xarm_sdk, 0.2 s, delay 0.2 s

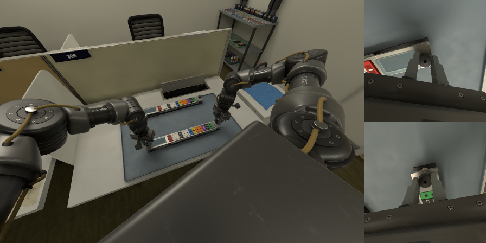R 356 -504 65, 0 0 -100, -96 27 0, 24. L 481 -70 64, 0 1 -100, 70 71 0, 24. Base. Head -36 53. Camera 110 -44 686, 49 -36 -80, -59 -81 0
right.set_servo_cartesian([356.0, -504.2, 65.2, -179.9, 0.0, -105.7])
right.set_gripper_position(187)
left.set_servo_cartesian([481.3, -69.7, 64.4, 179.9, -0.4, 135.6])
left.set_gripper_position(188)
base.move(0.0, 0.0, 0.0)
head.move(-36.1, 52.8)

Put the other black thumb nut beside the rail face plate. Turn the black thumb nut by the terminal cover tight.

right.set_servo_cartesian([356.1, -504.4, 64.9, -180.4, -0.2, -153.9])
right.set_gripper_position(153)
left.set_servo_cartesian([482.0, -71.2, 65.2, 180.0, -0.4, 85.6])
left.set_gripper_position(161)
